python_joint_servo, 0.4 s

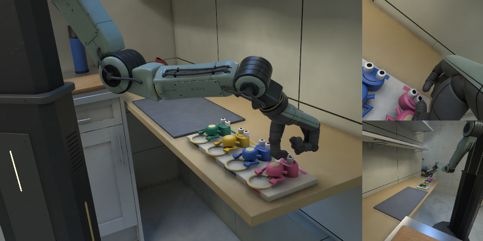R joints 102 26 71 28 -73 -52, 58 -627 67, 0 1 -100, 61 -79 -1, 11, tips 22 35 129, 23 78 130, 8 52 89, -14 48 80. Torso joints 771. Base. Camera -778 -619 493, 89 29 -36, 28 -96 -8
arm.servo_j([1.774, 0.450, 1.235, 0.493, -1.274, -0.910])
arm.gripper.move(0.011)
arm.move_thumb(0.022, 0.035, 0.129)
arm.move_index(0.023, 0.078, 0.130)
arm.move_middle(0.008, 0.052, 0.089)
arm.move_ring(-0.014, 0.048, 0.080)
torso.move(0.771)
base.move(0.000, 0.000, 0.000)

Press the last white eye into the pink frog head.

arm.servo_j([1.767, 0.440, 1.256, 0.467, -1.268, -0.865])
arm.gripper.move(0.012)
arm.move_index(0.024, 0.079, 0.130)
